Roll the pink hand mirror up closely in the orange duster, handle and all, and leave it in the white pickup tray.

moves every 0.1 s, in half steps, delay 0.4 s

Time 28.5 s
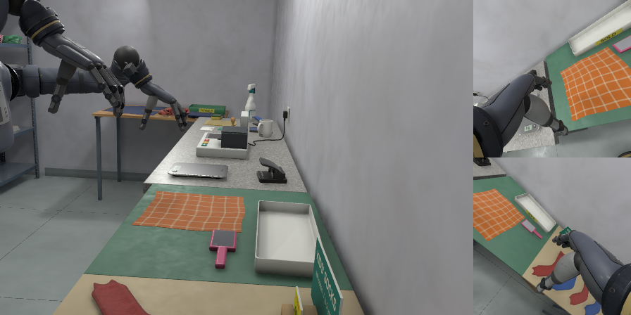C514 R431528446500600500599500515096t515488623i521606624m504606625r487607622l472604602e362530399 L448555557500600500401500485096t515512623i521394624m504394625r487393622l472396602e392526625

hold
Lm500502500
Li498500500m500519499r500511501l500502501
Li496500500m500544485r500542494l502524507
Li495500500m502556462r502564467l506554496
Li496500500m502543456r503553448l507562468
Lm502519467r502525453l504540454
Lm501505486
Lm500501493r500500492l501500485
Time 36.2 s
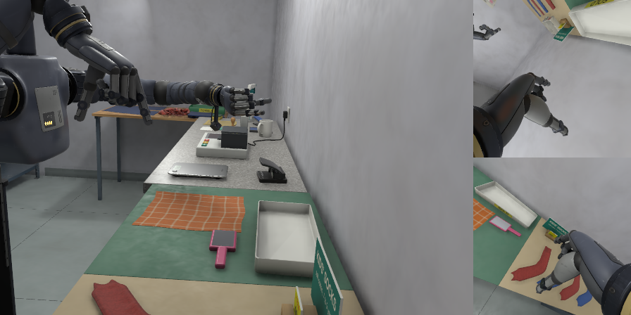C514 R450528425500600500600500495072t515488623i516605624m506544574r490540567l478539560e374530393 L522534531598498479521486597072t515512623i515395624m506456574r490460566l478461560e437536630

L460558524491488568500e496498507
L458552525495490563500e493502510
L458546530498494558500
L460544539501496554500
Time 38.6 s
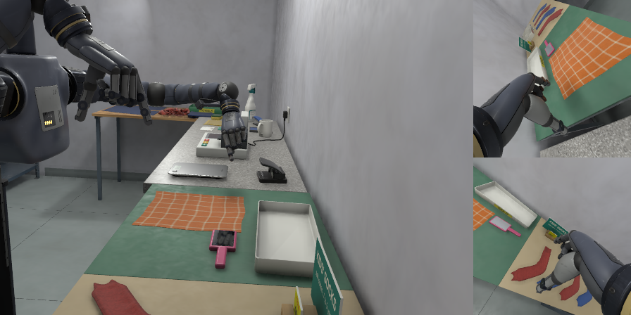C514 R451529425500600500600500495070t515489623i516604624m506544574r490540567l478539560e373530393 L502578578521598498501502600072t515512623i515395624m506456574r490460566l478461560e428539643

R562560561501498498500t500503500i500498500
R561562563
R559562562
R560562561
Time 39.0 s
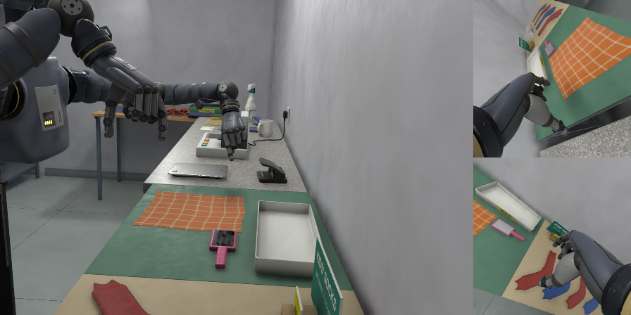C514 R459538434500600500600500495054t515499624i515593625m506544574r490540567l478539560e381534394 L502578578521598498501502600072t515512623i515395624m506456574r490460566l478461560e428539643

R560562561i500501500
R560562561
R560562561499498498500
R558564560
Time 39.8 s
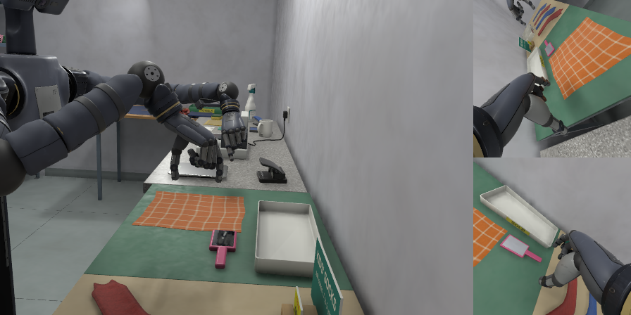C514 R485564461500600500600499497052t515501624i515592625m506544574r490540566l479539559e407549408 L502578578521598498501502600072t515512623i515395624m506456574r490460566l478461560e428539642

R526582526e505530520
R519570520
R513550514
R506526508
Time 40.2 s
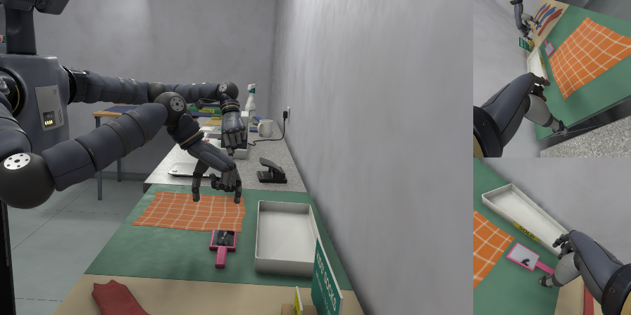C514 R495580471501600500600499497052t515501624i515592625m506544574r490540566l479539559e415556417 L502578578521598498501502600072t515512623i515395624m506456574r490460566l478461560e428539642

hold
hold
hold
hold
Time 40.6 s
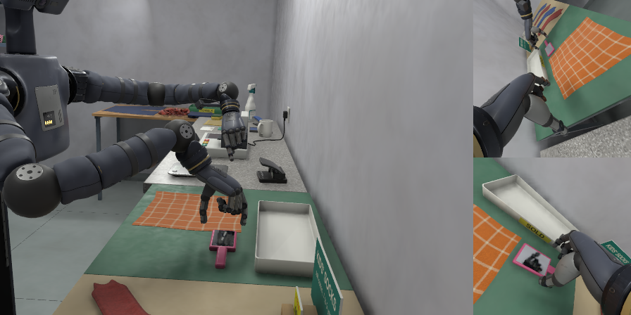C514 R499594475501600500600499497052t515501624i515592625m506544574r490540566l479539559e416562422 L502578578521598498501502600072t515512623i515395624m506456574r490460566l478461560e428539642

R501518498
R499536498
R499546496
R499546496
R501540498
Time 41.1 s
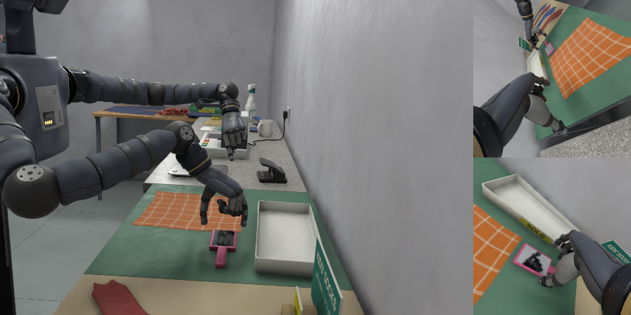C514 R499594475501600500600499497052t515501624i515592625m506544574r490540566l479539559e416563422 L502578578521598498501502600072t515512623i515395624m506456574r490460566l478461560e428539642

R500530500
R500516500
hold
hold
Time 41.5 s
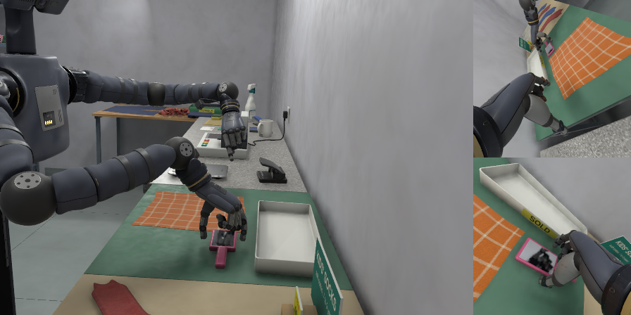C514 R499604475501600500600499497052t515501624i515592625m506544574r490540566l479539559e414566422 L502578578521598498501502600072t515512623i515395624m506456574r490460566l478461560e428539642

R500504500
R500508500
hold
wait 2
Rt500509500i500490500
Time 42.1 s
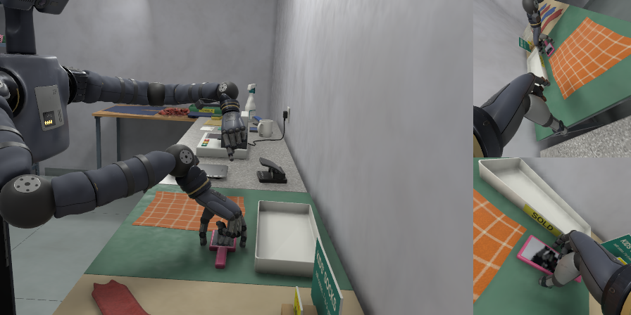C514 R499607475501600500600499497052t515501624i515592625m506544574r490540566l479539559e413568422 L502578578521598498501502600072t515512623i515395624m506456574r490460566l478461560e428539642

Rt500513500i500487500
Rt500513500i500487500
Rt500513500i500494500
Rt501505500i501497500
Rt501510500i501491500m500500498r500501498l500501498
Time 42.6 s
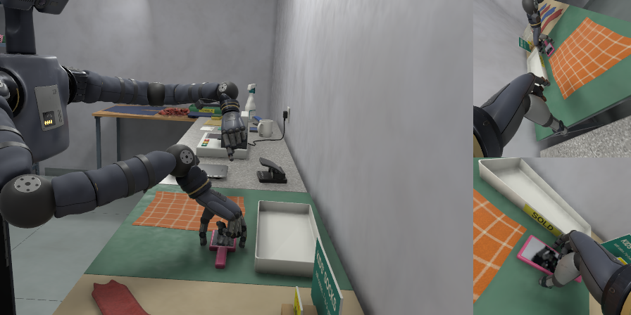C514 R499607475501600500600499497049t515502624i515588625m506544574r490540566l479539559e413568423 L501578578521598498501502600072t515512623i515395624m506456574r490460566l478461560e428539642

Rt501515500i501486499m500500497r500500497l500500497
Ri501486499m500500497
Rt501517499i501485498m500500497r500500497l501500497
Rm500500497r500500497
Rt501517499m500500497l501501498
Rm500500497r500501497l500501498
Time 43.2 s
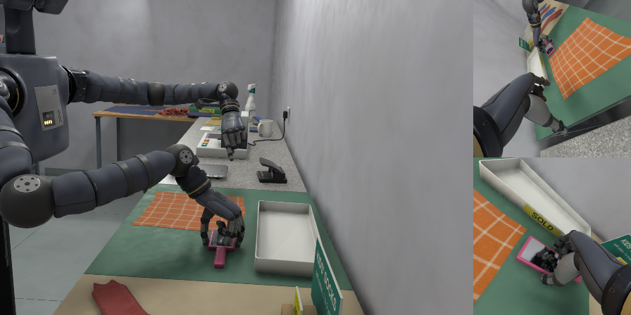C514 R499607475501600500600499497040t515507624i515580625m506544572r490540564l479539558e413568423 L501578578521598498501502600072t515512623i515395624m506456574r490460566l478461560e428539642

hold
R500496500m500500497r500501497l500500498 L501500496t500492501i500513501
R500472500m500500497l500501498 L502502494t500488501i500517501
R500446506 L504502495t500488501i500515501
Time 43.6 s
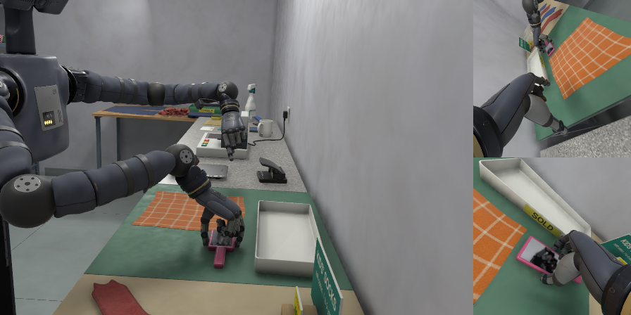C514 R499606475501600500600499497039t515508624i514580625m506544568r490540560l479540555e413568423 L501578578521598498501502600072t515512623i515395624m506456574r490460566l478461560e428539642

R495434519i502486498m500501498r500501499 L501500498t500487500i500513500
R488446549e527484516 Lt500487500i500514500
R484472581e536496535 Lt500487500i500512500
R481492603r499501499l500501499 Lt500488500i500510500
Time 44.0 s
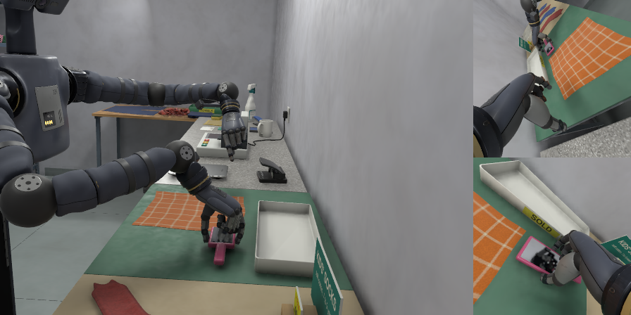C514 R499603475501600500600499497039t515508624i514580625m506544565r490541557l478541552e413567422 L502578578521598498501502600055t515503624i515409625m506456574r490460566l478461560e428539642

R480498609 Lt500489500i500504500
R480500609 Lt500499500i500502500
R478500606500502500500 Lt501491499i501512498m500500498r500500498l501500498
R479502604 Lt500497500i500502500m500500501r501500500l501500500
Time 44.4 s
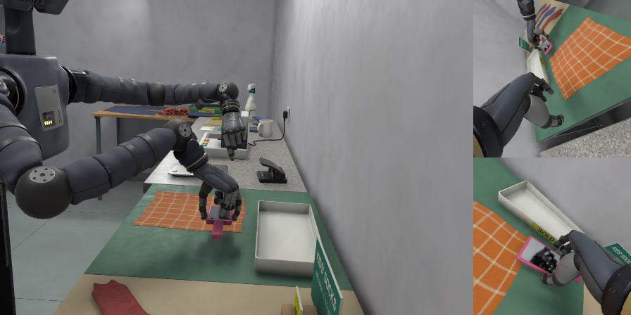C514 R496594487501600500600499497039t514508624i515580625m506545563r490542557l478541552e419564426 L502578577521598498501502600033t515488624i515424625m506456574r490460566l478461560e428539642

R480506600e529506573 Li499500500m500500501
R482514595e522506569 Lt500493499i500504499m500500501r500499500l500500499
R484520587e516510567 Lt499500500i499498500r499500500l500499500
R485522577e510512561 Ll500499500
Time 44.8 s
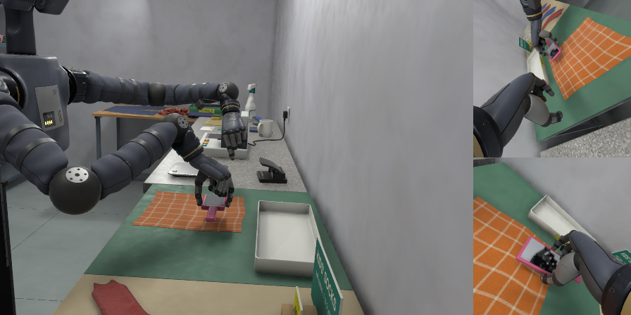C514 R491594510501600500600499496039t514508624i515580625m506545563r490542556l478542551e426568441 L502578578521598498501502600021t516480624i516432625m506456573r490460565l479461559e428539642

R487520561e507510550 Lr500500501l500500501
R491514539e503506532
R495506517
hold
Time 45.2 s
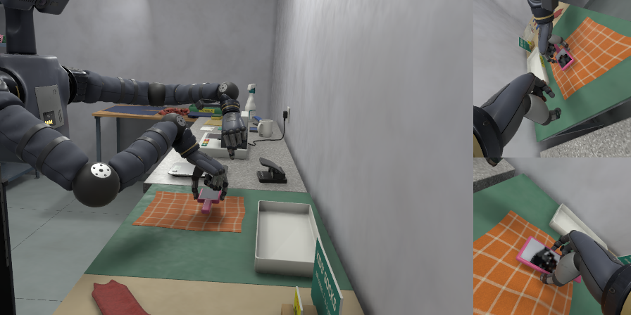C514 R487598530501600500600499496039t514508624i515580625m506545563r490542556l478542551e431569456 L502578578521598498501502600016t515476624i516432625m506456574r490460565l479461559e428539642

hold
hold
R500514500
R500530500
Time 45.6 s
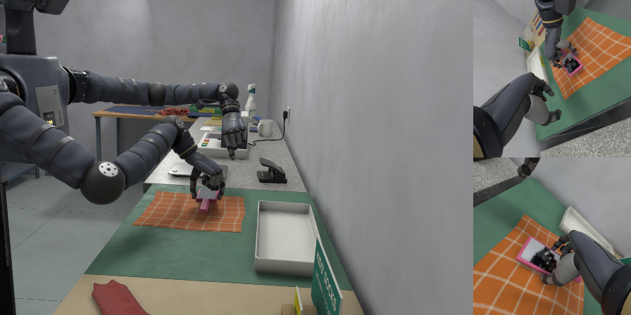C514 R485600537501600500600499496039t514508624i515580625m506545563r490542556l478542551e432571464 L502578578521598498501502600020t515478624i515429625m506456574r490460566l479461560e428539642

R500536500500502500500
R499530498
R500518500t502517498r500501500
hold
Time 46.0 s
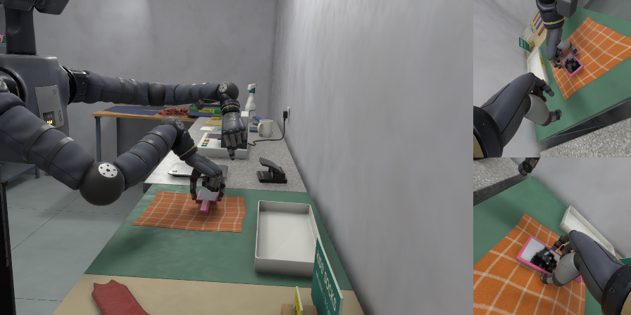C514 R485602537501600500600499496039t514508624i515580625m506545563r490542556l478542551e432571464 L502578578521598498501502600020t515478624i515429625m506456574r490460566l479461560e428539642

hold
hold
Rt501517499i501484498
Rt501512500i501490499m500499502r500499502l501499502
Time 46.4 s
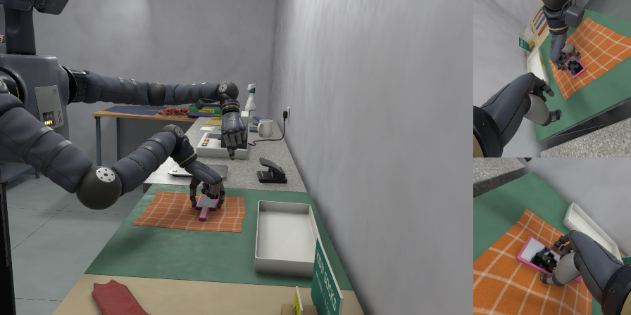C514 R485606537501600500600499495039t514508624i515580625m506545563r490543556l478542551e430574464 L502578578521598498501502600020t515478624i515429625m506456574r490460566l479461560e428539642

Rt501504500i500500501m500500506r500498506
Rt501498500i500507500m500499510r500498505l501497507
Rt501497500i500508500m500499508r500499507l500498504
Ri500507500
Rt501497501i500505500m500500502r500500504l500500502
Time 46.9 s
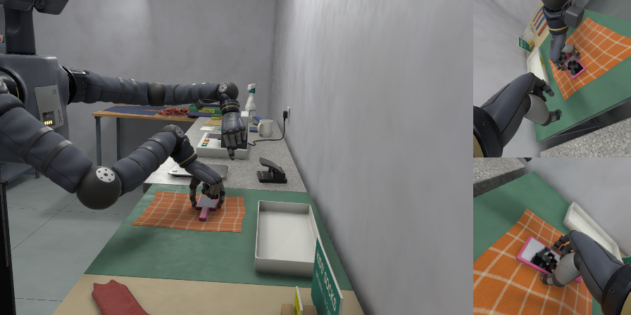C514 R485606537501600500600499495039t514508624i515580625m506545564r490542557l478542552e430574464 L502578578521598498501502600020t515478624i515429625m506456574r490460566l479461560e428539642

Rt501497501i500501500
R496508499t501497501i500499500
Rl500500502
R498504499t501497500
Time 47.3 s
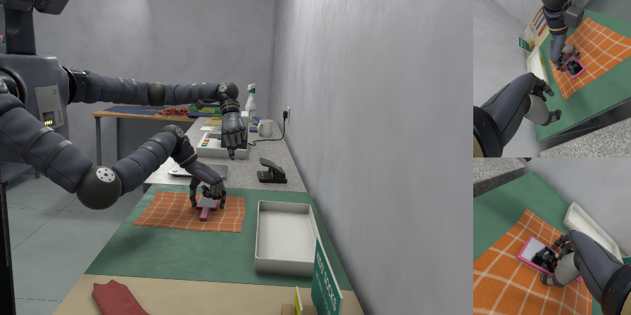C514 R486606537501600500600499495044t514507624i515588626m506543573r490541565l478539557e430574464 L502578578521598498501502600020t515478624i515429625m506456574r490460566l479461560e428539642

R499484498t501496500l501500501
R501462496501496498500
R508456486499480496500t500499500
R516468473495464495500t500502500e506472450
R525484463493450494500
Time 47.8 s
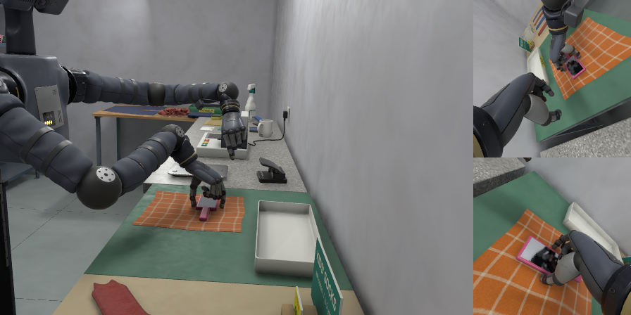C514 R485606537501600500600499495045t515506625i515588626m506544574r490541566l478539559e430574464 L502578578521598498501502600020t515478624i515429625m506456574r490460566l479461560e428539642

R529494456493442494500
R530500454495438495500
R530498454495438495500
R530498454493438494500
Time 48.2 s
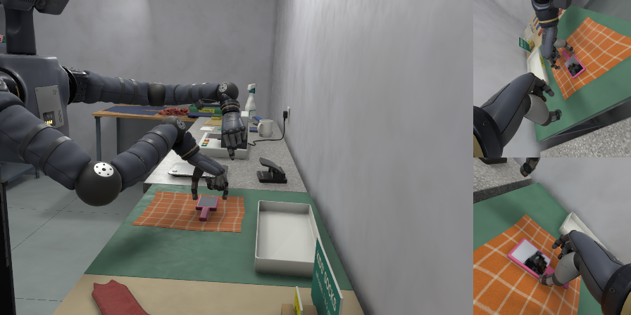C514 R488599533504600498599496513046t515504625i515588626m506544574r490541566l479539559e432570459 L502578578521598497501502600020t515478624i515429625m506456574r490460566l479461560e428539642

R530500454494438492500 L501504498
R530500454494438492500 L507516483
R530500452493438494500 L514530465
R530500452493436494500 L521544448
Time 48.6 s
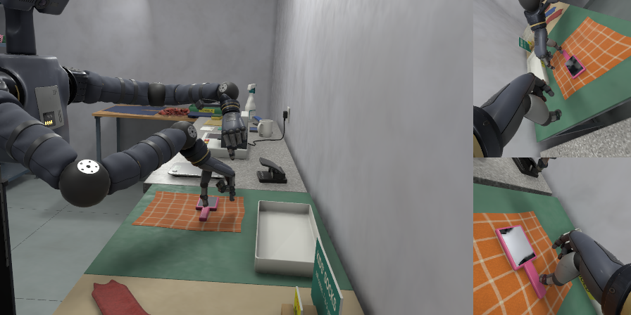C514 R495598524509600496583494556045t515505625i515588626m506544574r490541566l479539559e430565445 L502578578521598498501502600020t515478624i515429625m506456574r490460566l479461560e428539642

R530500454495436495500 L524552438e530520454
R527502458493440494500 L524554436e528518452
R523500463493446494500 L523552440e527520449
R516500473497460495500 L519544449e521520456
